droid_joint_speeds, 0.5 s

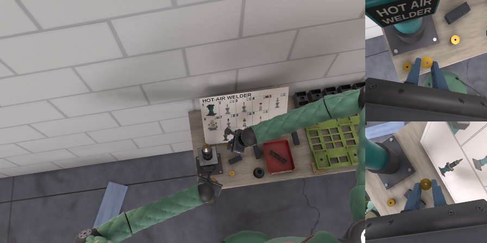R joints 75 41 -120 109 47 -36 32, 644 -94 79, 22 36 -91, 85 -52 0, 23. L joints 46 44 -97 121 22 -60 51, 506 52 62, 32 -28 -91, -66 -75 0, 23. Torso joints 891. Camera 209 124 1621, 39 -2 -92, -32 -94 -11

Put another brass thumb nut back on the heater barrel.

[0.48, -0.05, -0.25, 0.04, 1.29, 0.13, -1.85, 0.89, 0.13, 0.09, 0.10, 0.29, 0.16, -0.26, 0.12, 0.88, -0.003]
